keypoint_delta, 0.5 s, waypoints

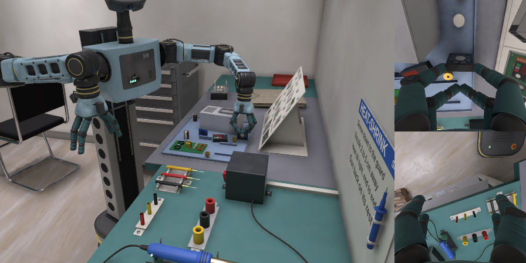R -303 383 791, 0 100 0, 60 0 80, 112, tips 19 -66 131, 19 66 131, -19 66 131, -19 -66 131. L 182 547 1187, -5 99 -14, 93 0 -38, 40, tips 19 28 130, 19 -29 131, -19 -7 125, -19 7 125. Base. Camera 602, -1 42 91, 100 2 0

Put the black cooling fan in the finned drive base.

R500500500 L500500500488500505512500495t499493499i500512497m500489504r500511504 B500500500
